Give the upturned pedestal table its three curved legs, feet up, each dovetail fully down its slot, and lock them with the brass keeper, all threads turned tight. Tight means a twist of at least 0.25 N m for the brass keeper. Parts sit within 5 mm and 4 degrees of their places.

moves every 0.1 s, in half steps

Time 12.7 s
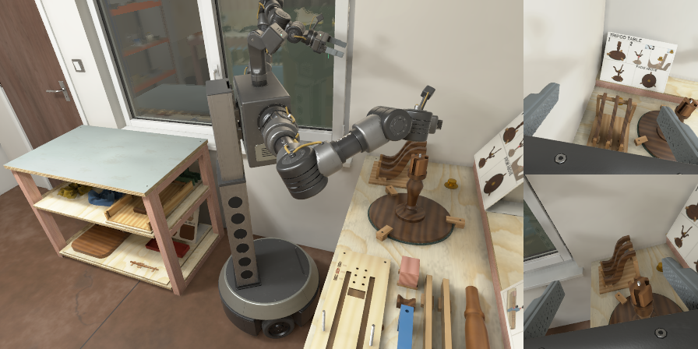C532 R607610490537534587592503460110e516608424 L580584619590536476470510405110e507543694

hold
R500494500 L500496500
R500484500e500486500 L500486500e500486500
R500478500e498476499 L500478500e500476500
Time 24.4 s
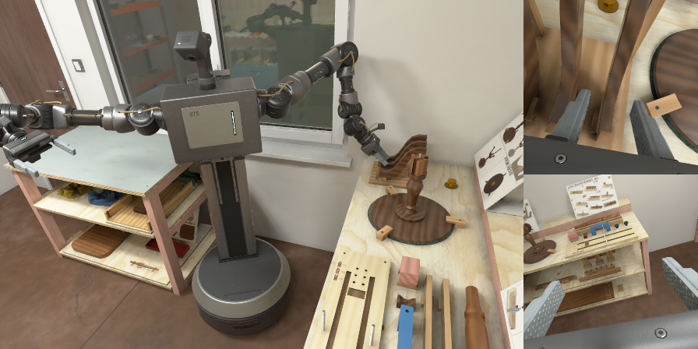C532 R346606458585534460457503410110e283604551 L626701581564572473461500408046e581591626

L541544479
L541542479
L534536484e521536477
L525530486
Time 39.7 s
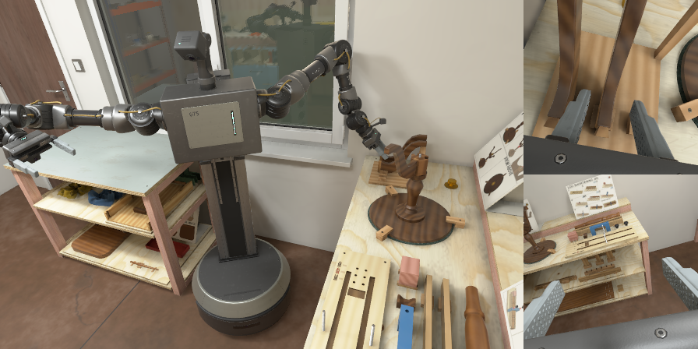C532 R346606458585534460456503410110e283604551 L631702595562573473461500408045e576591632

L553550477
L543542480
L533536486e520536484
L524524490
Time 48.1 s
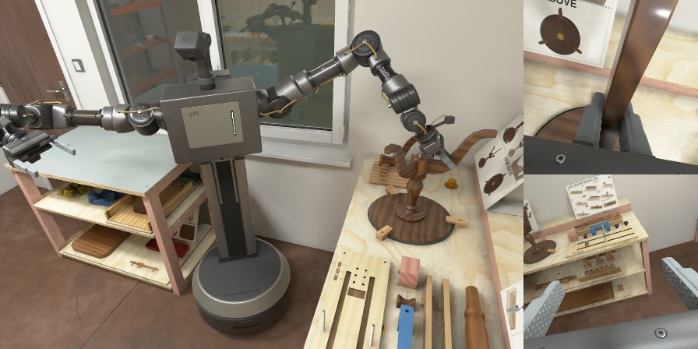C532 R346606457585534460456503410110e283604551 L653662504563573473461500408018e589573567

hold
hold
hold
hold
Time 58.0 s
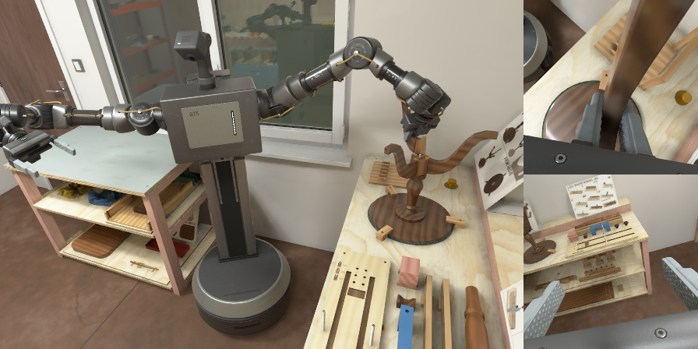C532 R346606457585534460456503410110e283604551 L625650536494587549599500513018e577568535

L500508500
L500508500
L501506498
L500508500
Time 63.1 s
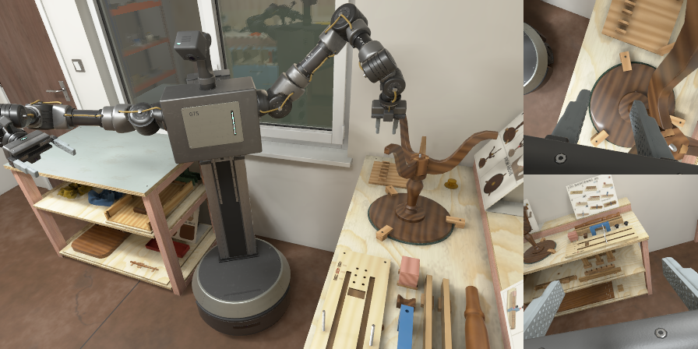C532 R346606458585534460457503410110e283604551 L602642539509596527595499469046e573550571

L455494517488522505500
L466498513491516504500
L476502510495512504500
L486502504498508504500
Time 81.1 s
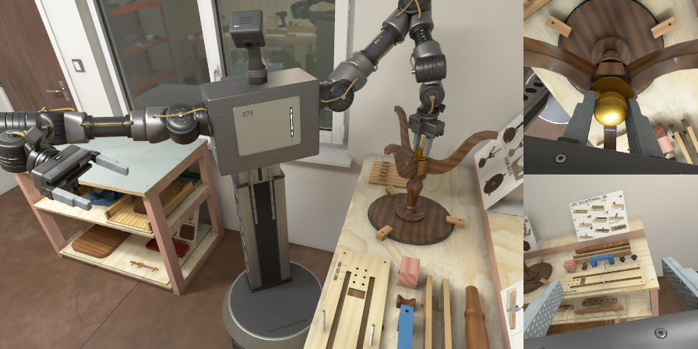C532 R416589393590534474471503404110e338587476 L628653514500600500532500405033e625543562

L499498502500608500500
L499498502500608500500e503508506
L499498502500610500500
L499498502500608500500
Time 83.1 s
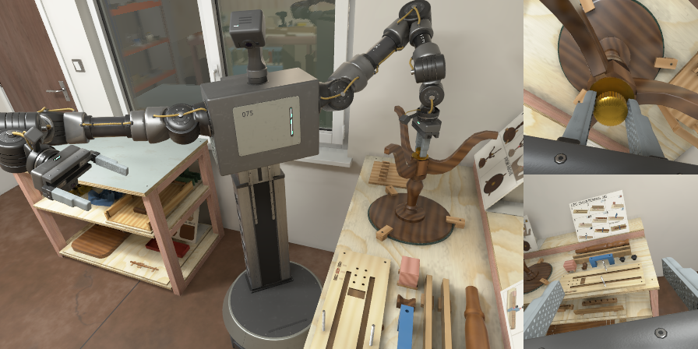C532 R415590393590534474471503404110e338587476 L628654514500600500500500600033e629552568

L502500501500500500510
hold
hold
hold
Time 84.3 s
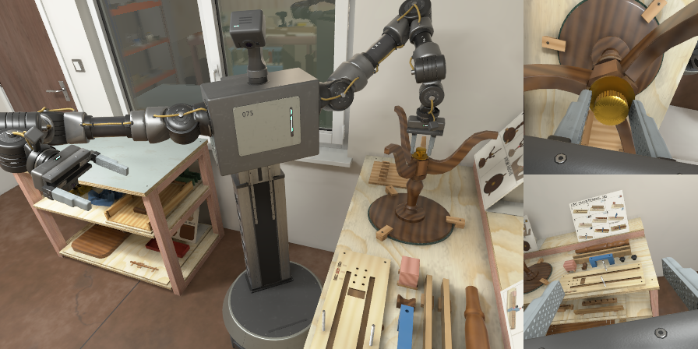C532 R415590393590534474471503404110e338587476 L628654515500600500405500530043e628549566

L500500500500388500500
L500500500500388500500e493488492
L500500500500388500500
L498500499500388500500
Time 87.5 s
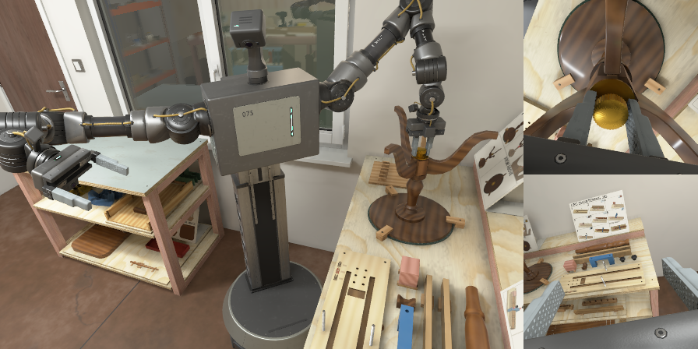C532 R415590393590534474471503404110e338587476 L628655515500600500599500484033e624541559

L500500500500612500500
L500500500500612500500
L500500500500612500500e502506505
L500500500500612500500
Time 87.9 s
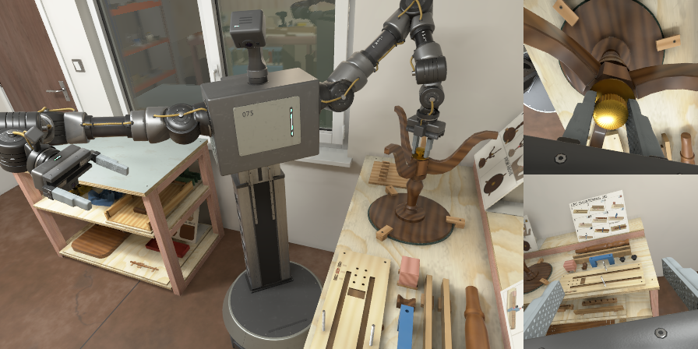C532 R415590393590534474471503404110e338587476 L628655515500600500555500417033e625543560

L500500500500612500500
L500500500500614500500
L499500502500612500500
L499500502500614500500e503508506
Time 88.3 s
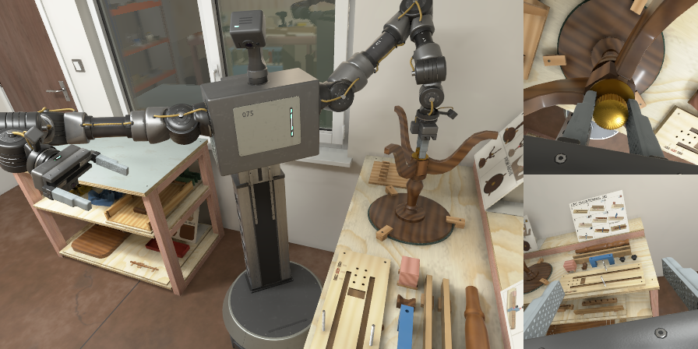C532 R416590393590534474471503404110e338587476 L628655514500600500475500403033e626546562

L499500502499612502500
L499502502499612502500
L499502502500612500500
L499502502500614500500
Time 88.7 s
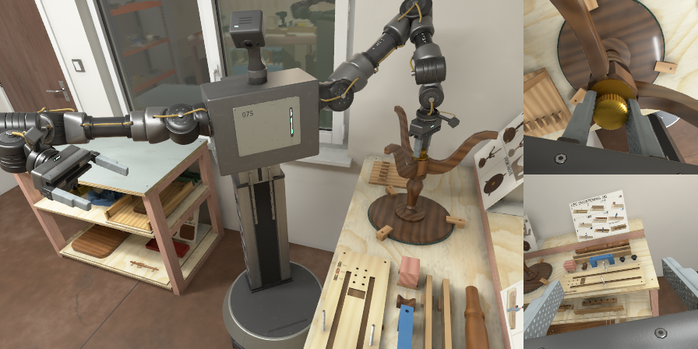C532 R415590393590534474471503404110e338587476 L628655514500600500412500453033e627548564

L499502502499612502500e503506504
L499502502500614500500
L499502502500614500500
L499502502500612500500
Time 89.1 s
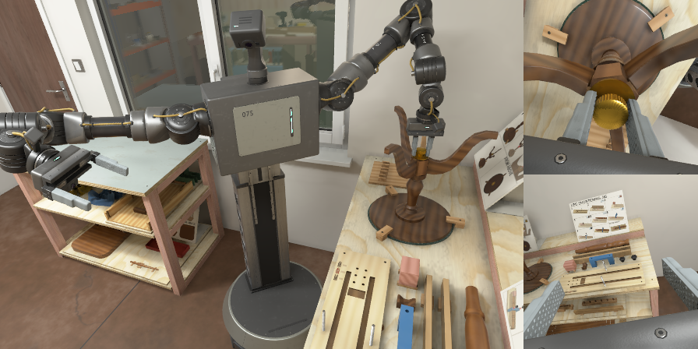C532 R415590393590534474471503404110e338587476 L628655514500600500406500534033e628549565

L501502503502614501500
L501502503502614501500
L501502503500614500500
L501502503500614500500
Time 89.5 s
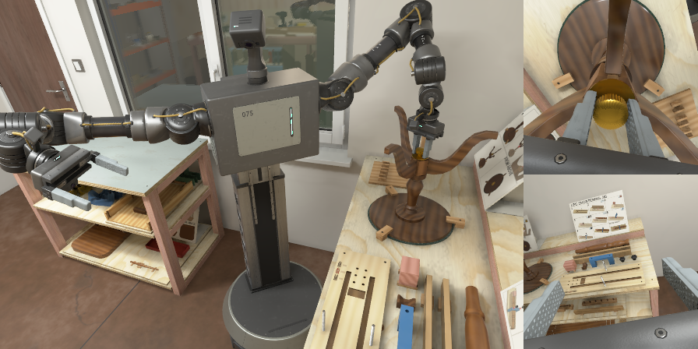C532 R415590393590534474471503404110e338587476 L628655514500600500462500592033e629552567

L501502503500606500500e501504498
L502502501500566500500
L502502501500526500500
hold
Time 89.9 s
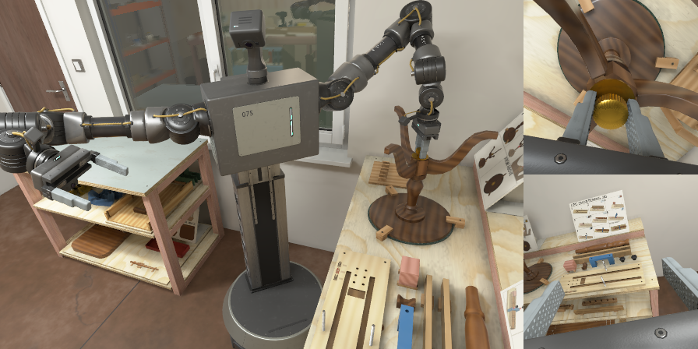C532 R415590393590534474471503404110e338587476 L628655514500600500502500600033e629553567

hold
L502502501500500500510
hold
hold
hold
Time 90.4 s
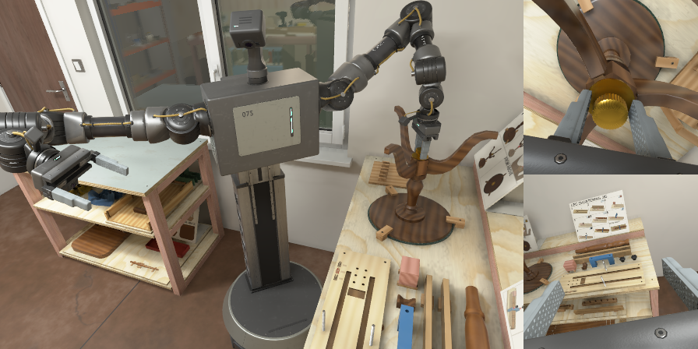C532 R415590393590534474471503404110e338587476 L628655515500600500502500600043e629553567

L500500500500492500500
L498498499500456500500
L498498499500418500500
L500500500500400500500
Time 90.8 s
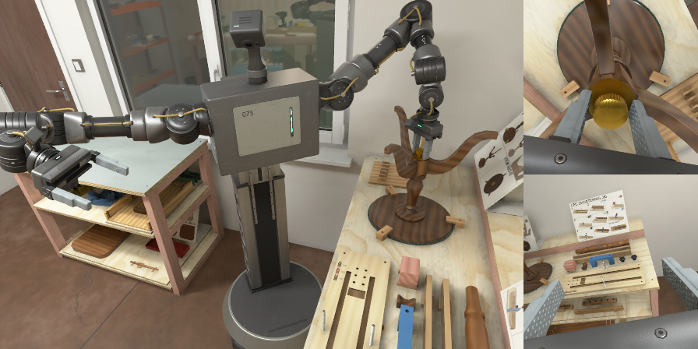C532 R415590393590534474471503404110e338587476 L628655515500600500471500596043e629552567

L500500500500396500500
L500500500500394500500
L500500500500394500500
L500500500500396500500
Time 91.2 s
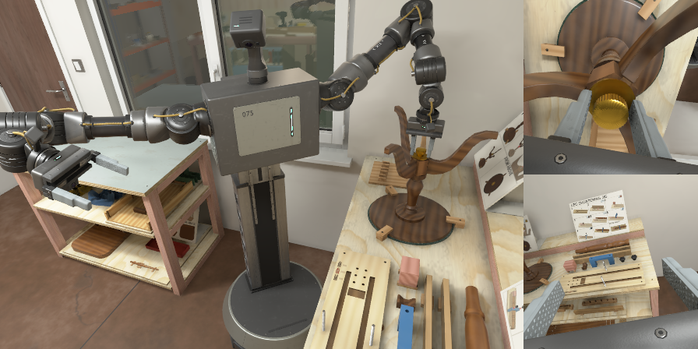C532 R415589393590534474471503404110e338587476 L628655514500600500408500540043e629551566

L500500500500394500500
L500500500500396500500e493486492
L502500501500396500500
L500500500500396500500
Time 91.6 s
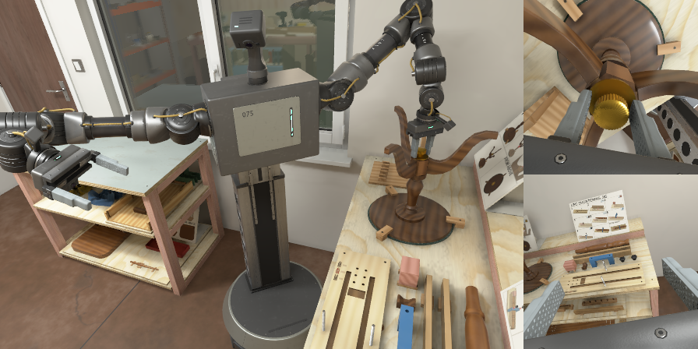C532 R415590393590534474471503404110e338587476 L628655514500600500407500464043e628549564

L500498500500394500500
L500498500500396500500
L500500500500396500500
L500500500500396500500e496488491
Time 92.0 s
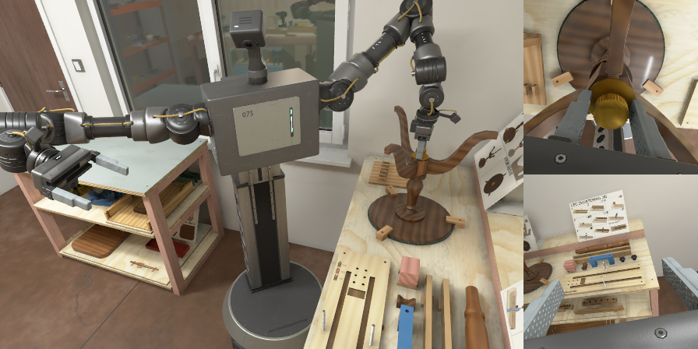C532 R415590393590534474471503404110e338587476 L628655514500600500459500409043e627547563

L500500500500396500500
L500500500500396500500
L500500500500396500500
L501500503500394500500
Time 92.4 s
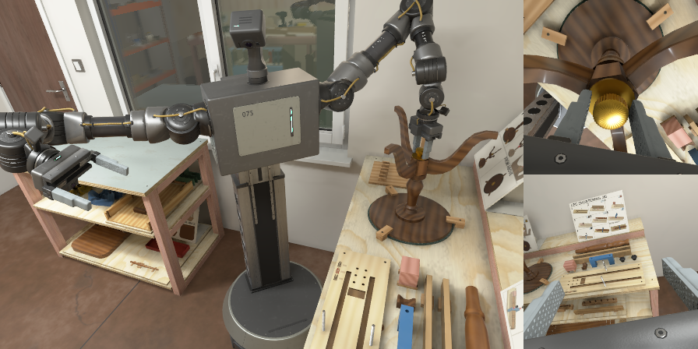C532 R415590393590534474471503404110e338587476 L628655514500600500534500406043e626545562

L499500502500396500500e494488490
L500500500500396500500
L500500500500394500500
L501500498500396500500
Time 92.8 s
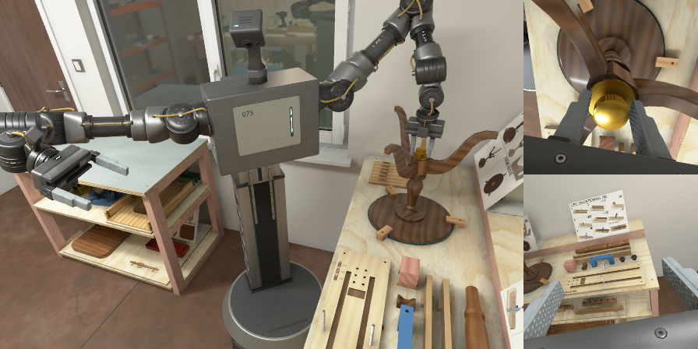C532 R415590393590534474471503404110e338587476 L628655515500600500590500457043e625543560

L500500500500396500500
L500500500500394500500
L500500500500396500500e492488489
L500500500500396500500
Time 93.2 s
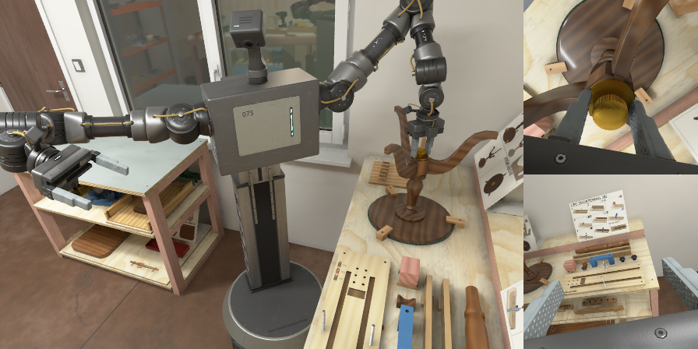C532 R415590393590534474471503404110e338587476 L628655515500600500595500532043e624541558

L500498500500404500500
L500498500500440500500
L500500500500478500500
hold
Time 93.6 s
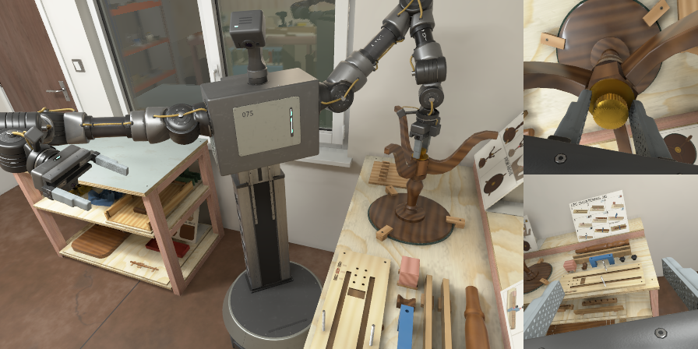C532 R415590393590534474471503404110e338587476 L628655515500600500576500564043e623540557

L500500500499500502460
L500500500500500500460
L500500500500500500460
L500500500500500500463
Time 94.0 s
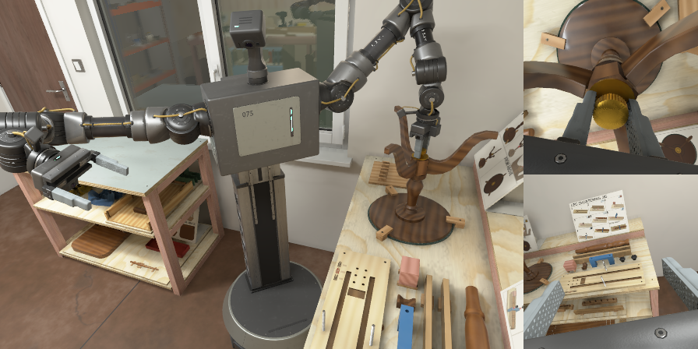C532 R415590393590534474471503404110e338587476 L628655514500600500576500565033e623540557

hold
hold
L500500500500508500500
L500500500500546500500
L500500500500588500500
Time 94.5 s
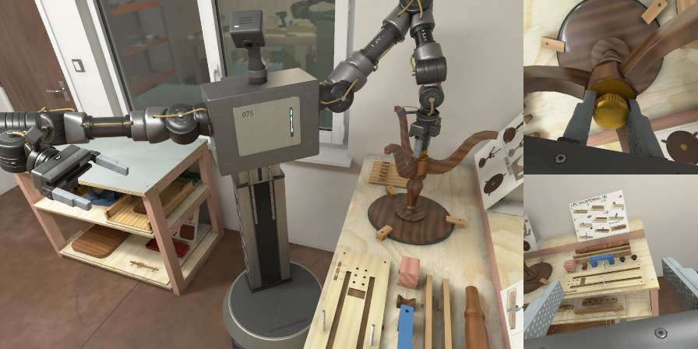C532 R415590393590534474471503404110e338587476 L628655514500600500584500554033e624540557

L500500500500610500500
L500500500500614500500e503506506
L500500500500612500500
L500500500500614500500
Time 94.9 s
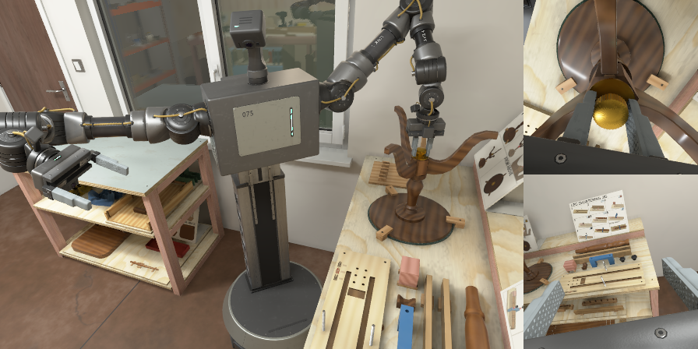C532 R415590393590534474471503404110e338587476 L628655514500600500597500475033e624542559

L500500500500614500500
L500500500500612500500
L500500500500612500500e504506505
L500500500500612500500
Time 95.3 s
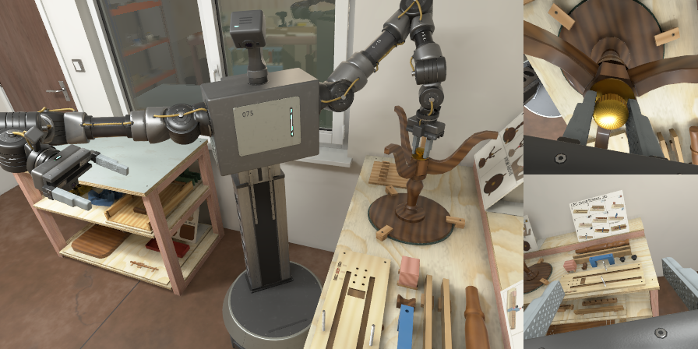C532 R415589393590534474471503404110e338587476 L628655514500600500547500412033e626544561

L499500502500614500500
L499500502500614500500
L499500502500614500500
L499500502500614500500
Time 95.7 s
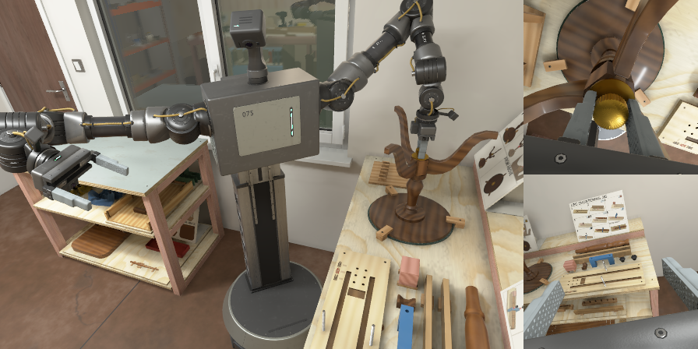C532 R416590393590534474471503404110e338587476 L628655514500600500466500406033e627547563

L499500502500614500500e502506501
L500500500500612500500
L500500500500614500500
L500500500500612500500
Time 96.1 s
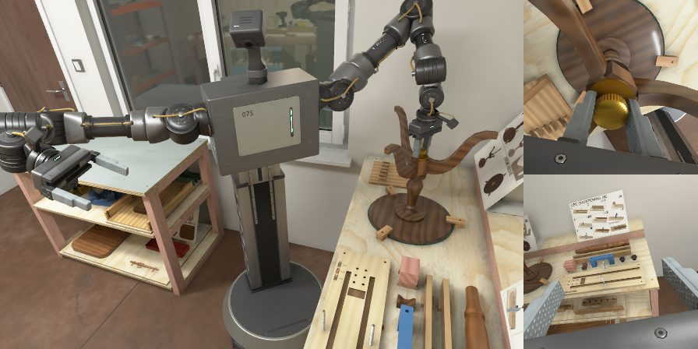C532 R415590393590534474471503404110e338587476 L628655514500600500407500463033e628548564

L499500502500612500500
L499500502500614500500
L499500502500614500500
L499500502500612500500e504506502
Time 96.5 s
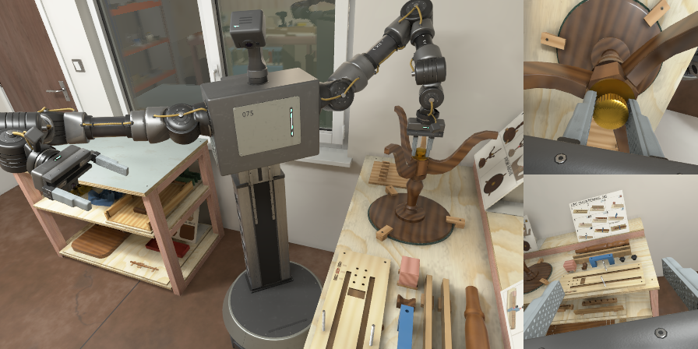C532 R416590393590534474471503404110e338587476 L628655514500600500410500544033e629551566

L499500502500612500500
L500500500500614500500
L500500500500612500500
L500500500500604500500
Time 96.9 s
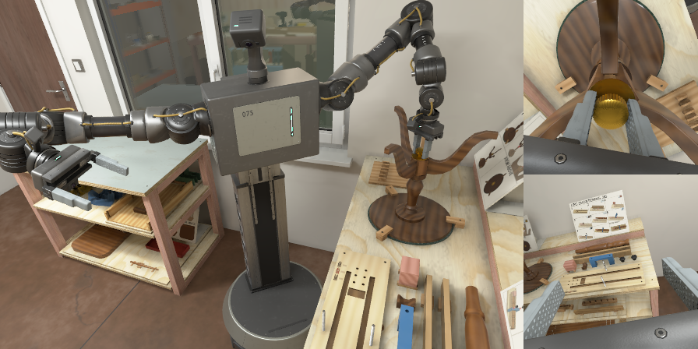C532 R415590393590534474471503404110e338587476 L628655514500600500471500596033e630553567

L500500500500568500500
hold
hold
hold
L500500500500500500510
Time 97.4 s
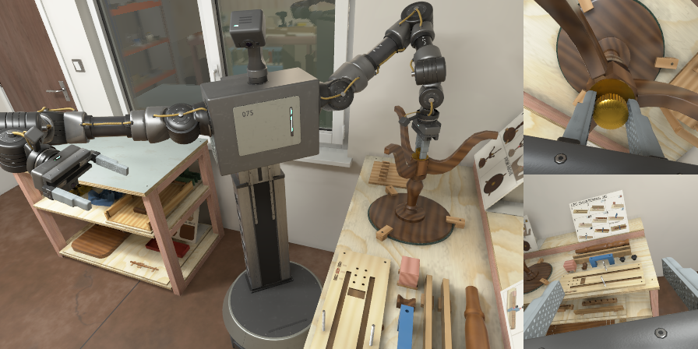C532 R415590393590534474471503404110e338587476 L628655514500600500501500600033e630554567

hold
hold
hold
hold
hold
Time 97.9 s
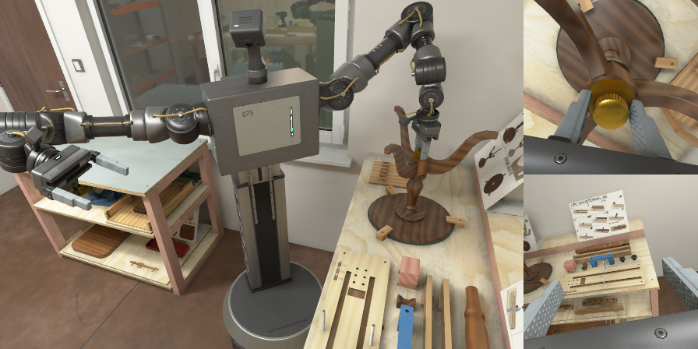C532 R415590393590534474471503404110e338587476 L628656514500600500501500600043e630554567

L499500502500476500500
L499500502500430500500
L502500501500398500500e492486494
L502500501500388500500
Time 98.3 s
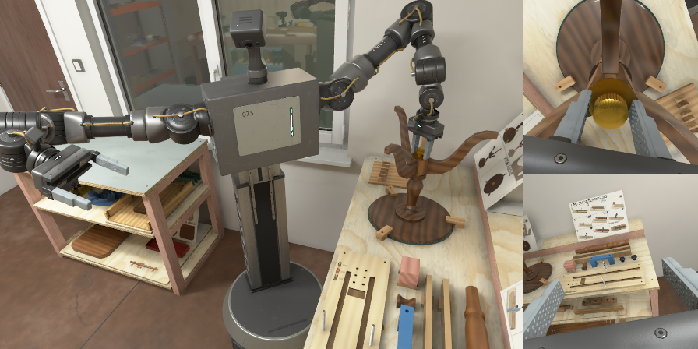C532 R415590393590534474471503404110e338587476 L628656515500600500450500586043e629552566

L500500500500388500500
L498500499500388500500
L500500500500388500500
L500498500500388500500
